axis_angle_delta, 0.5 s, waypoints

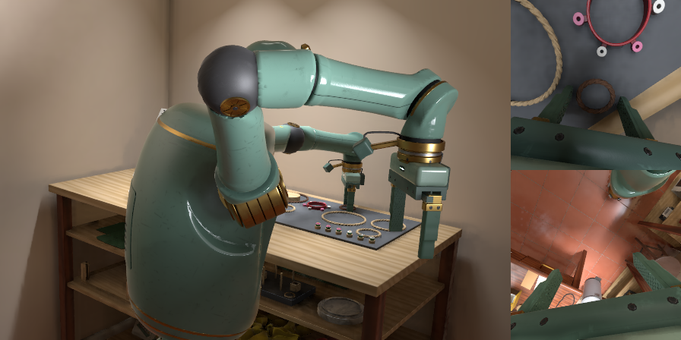R 324 -422 278, 0 0 -100, 0 100 0, 110. L 551 626 20, -1 0 -100, 14 99 0, 69. Base. Camera -35 -1240 565, 14 97 -22, 99 -13 5

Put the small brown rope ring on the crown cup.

right position: 0.0 0.0 0.1; rotation: -0.86 -0.22 0.47 0.1
left rotation: -0.13 -0.81 -0.57 0.3; gripper: 1.7
base: 0.0 0.0 0.0
